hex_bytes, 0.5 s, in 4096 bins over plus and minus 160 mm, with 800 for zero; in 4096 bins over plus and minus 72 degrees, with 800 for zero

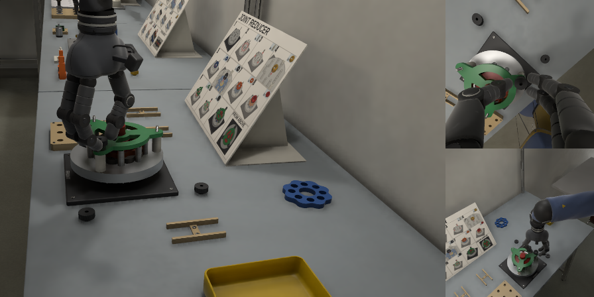R -187 330 761, 0 100 1, -55 1 -84, 27, tips 0 -26 177, 15 24 178, -15 24 178. Base. Camera 450, 3 41 91, 100 -8 0

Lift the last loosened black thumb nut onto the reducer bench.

81C8088007FE7FFDCCD2B800800800800800800800800800800800800
